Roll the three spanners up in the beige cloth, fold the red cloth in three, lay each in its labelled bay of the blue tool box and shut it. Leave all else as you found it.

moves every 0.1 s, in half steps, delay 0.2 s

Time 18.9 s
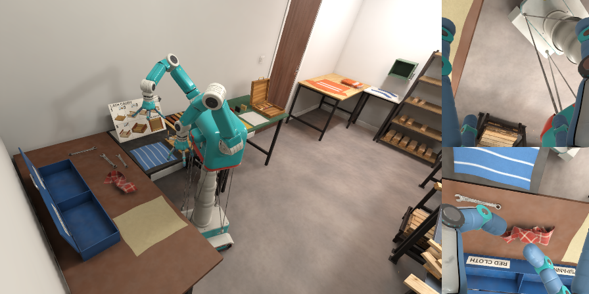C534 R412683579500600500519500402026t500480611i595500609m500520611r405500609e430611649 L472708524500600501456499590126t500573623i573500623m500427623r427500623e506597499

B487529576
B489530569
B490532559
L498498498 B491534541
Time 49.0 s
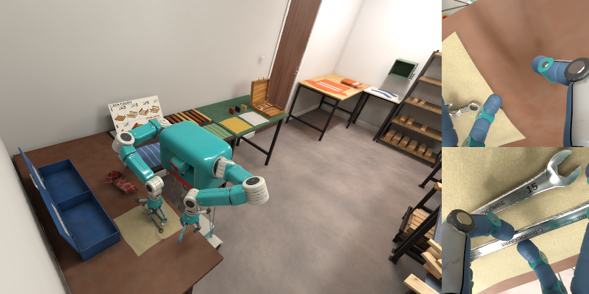C534 R448764464500600501551499586009t500489611i580500619m500512612r419500619e397684509 L497748434500600500591500457045t500529623i596500608m500471623r404500608e559659422

R504524499i503500498r497500498
R502512502
R500502500
hold
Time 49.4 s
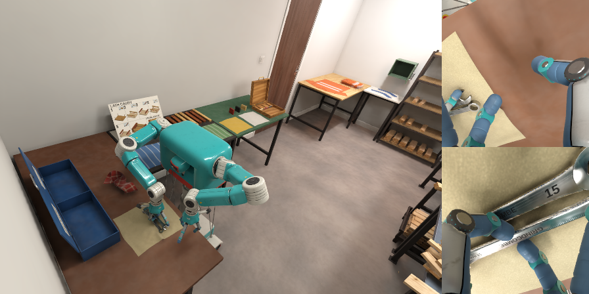C534 R450771463500600501551499586009t500489611i585500617m500512612r414500617e400689507 L497748434500600500590500457045t500529623i596500608m500471623r404500608e559659422

hold
Rt500502499m500494496
Rt500501500m500498499
Rt500499500m500501500
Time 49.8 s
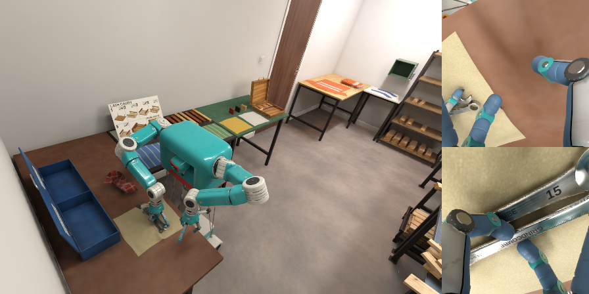C534 R450771463500600500551499586009t500489611i586500616m500512612r414500616e400690507 L497748434500600500590500457045t500529623i596500608m500471623r404500608e559659422

R500500502t500498500m500502500
Rt500496499m500504499
Rt500495500m500505500
R500498500t500494500i505500497m500506500r496500497
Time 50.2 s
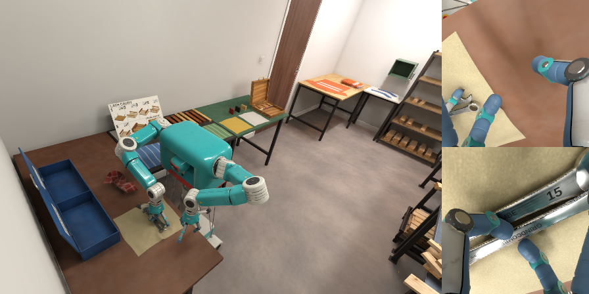C534 R450772463500600500551500586012t500487612i586500616m500513612r413500616e400690507 L497748434500600500591500457045t500529623i596500608m500471623r404500608e559659422

Ri508500495r495500496
Ri507500494r494500496
Ri505500496r493500495
hold
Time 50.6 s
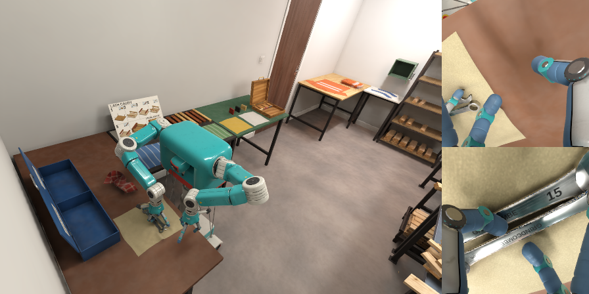C534 R450772463500600501551499586025t500481611i592500612m500519611r408500612e400690507 L497748434500600500590500457045t500529623i596500608m500471623r404500608e559659422

hold
R500492502i503500498
R500470502
R497448505
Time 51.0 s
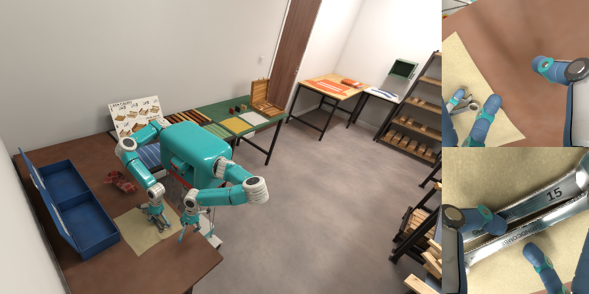C534 R450772463500600501551499586025t500481611i595500610m500520612r404500609e400690507 L497748434500600500590500457045t500529623i596500608m500471623r404500608e559659422

R482444519i502500498
R463452537
R444460554
R433468564
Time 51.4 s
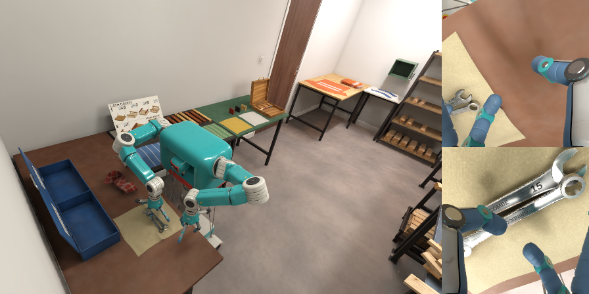C534 R447762465500600500551500586026t500481611i595500610m500520612r404500609e397684509 L497748434500600500590500457045t500529623i596500608m500471623r404500608e559659422

R430474569
R430474569
R430476571
R430480573
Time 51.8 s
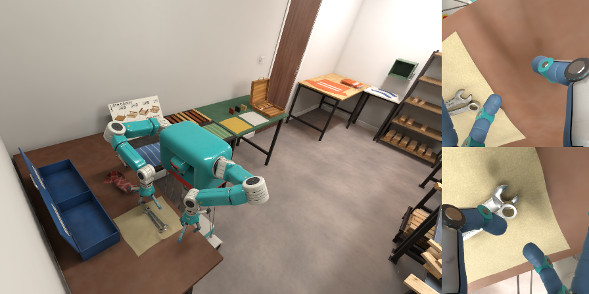C534 R432755479500600500551500586026t500481611i595500610m500520612r404500609e382676520 L497748434500600500590500457045t500529623i596500608m500471623r404500608e559659422

R430484573e445480584
R431488575e450482589
R433492577e454488595
R435494576e460494597
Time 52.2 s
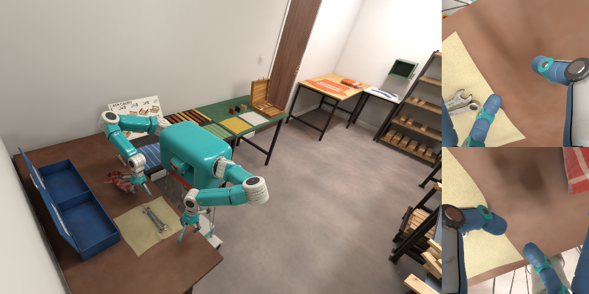C534 R416752495500600500550500586026t500481611i595500610m500520612r404500609e368672538 L497748434500600500591500457045t500529623i596500608m500471623r404500608e559660422

R436496578e466496604
R434496579e475498608
R434496579502500500500e482500613
R434496579e492502617
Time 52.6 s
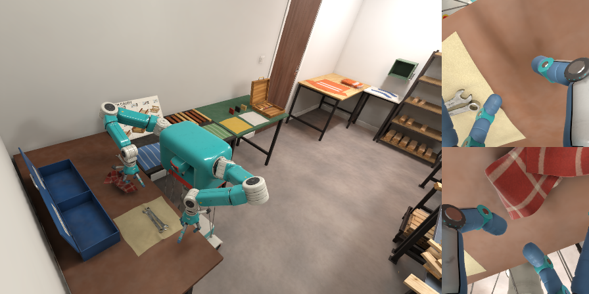C534 R401751512500600500550500586026t500481611i595500610m500520612r404500609e359670560 L497748434500600500590500457045t500529623i596500608m500471623r404500608e559660422

R436498578e500504619
R436498578500500500500e512504618
R436498578
R438498580
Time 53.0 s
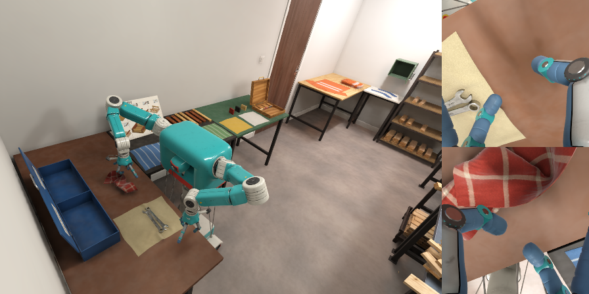C534 R386751529500600500550500586026t500481611i595500610m500520612r404500609e357670586 L497748434500600500590500457045t500529623i596500608m500471623r404500608e559660422

R445500584
R452504587500502500500
R461508589
R465510592500504500500
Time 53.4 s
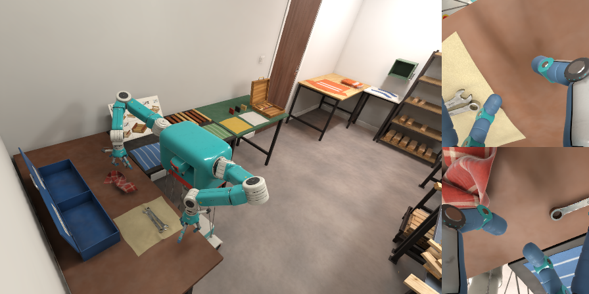C534 R373752547500600500551500586026t500481611i595500610m500520612r404500609e364672612 L497748434500600500590500457045t500529623i596500608m500471623r404500608e560660422

R470512595
R476516594502504500500
R484526573
R488532548500502502500
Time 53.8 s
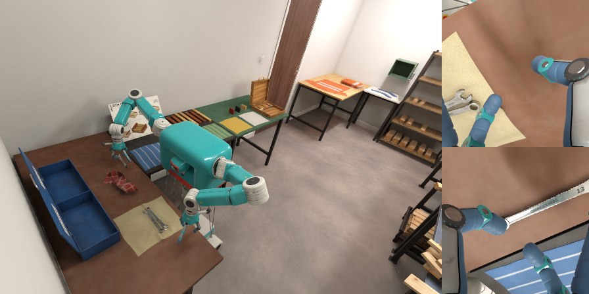C534 R366755567500600500553500585026t500481611i595500610m500520612r404500609e377674632 L497748434500600500590500457045t500529623i596500608m500471623r404500608e560660422

R493520522
R497506507
hold
hold
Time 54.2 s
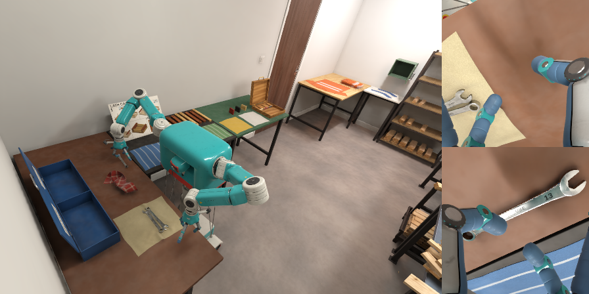C534 R363760576500600500554500584026t500481611i595500610m500520612r404500609e384674638 L497748434500600500590500457045t500529623i596500608m500471623r404500608e560660422

R502516500
R502536500
R500542500500502500500
R498540500
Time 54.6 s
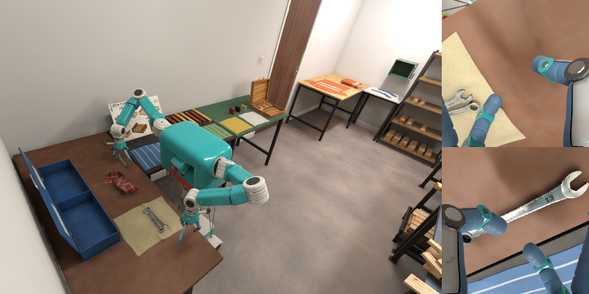C534 R363763576500600500554500584026t500481611i595500610m500520612r404500609e383674637 L497748434500600500590500457045t500529623i596500608m500471623r404500608e560660422

R500534502
R502526502
R500520502
R500516500
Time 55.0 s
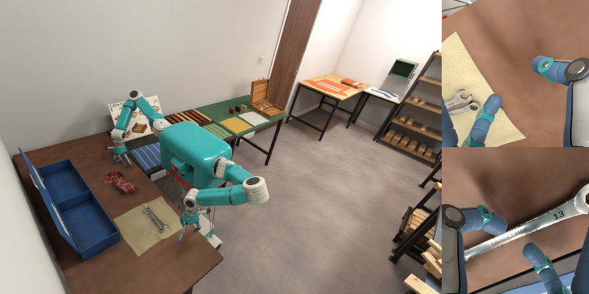C534 R363771576500600500555500584026t500481611i595500610m500520612r404500609e378675633 L497748434500600500590500457045t500529623i596500608m500471623r404500608e560660422

R500508500
Rt500499500
hold
hold
Rt500504501i501500499m500495501
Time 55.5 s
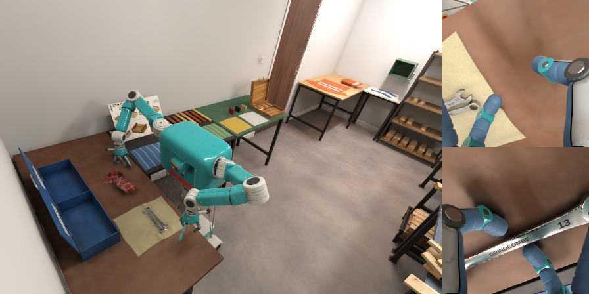C534 R363774576500600500555500584025t500481610i595500610m500519611r404500609e376675631 L497748434500600500591500457045t500529623i596500608m500471623r404500608e560660422

hold
Rm500495500
Rt500504500m500495500
Rt500504500m500495500
Rm500495500
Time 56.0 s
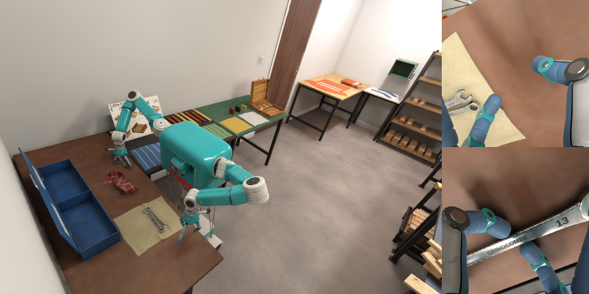C534 R363774576500600500555500584016t500485611i594500610m500515611r404500609e376675631 L497748434500600500590500457045t500529623i596500608m500471623r404500608e560660422

Rt500499500m500499500
Rt500501498i501500499m500496497r501500501
Rt500504497i498500501m500493495r503500503
Rt500506496i495500504m500491494r506500505
